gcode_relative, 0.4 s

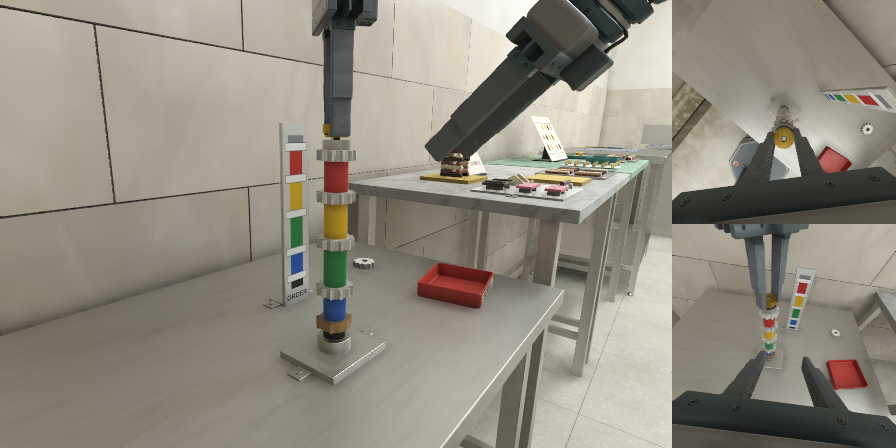R 505 105 299, 70 -12 -71, -18 -98 0, 66. L 649 131 320, 0 0 -100, 66 -75 0, 33. Base. Camera 385 588 318, 49 -84 -23, -86 -50 1

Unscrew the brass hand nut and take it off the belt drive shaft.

T2 G91 G1 X0.0 Y-0.2 Z0.3 A0.0 B0.0 C47.0 S22.7
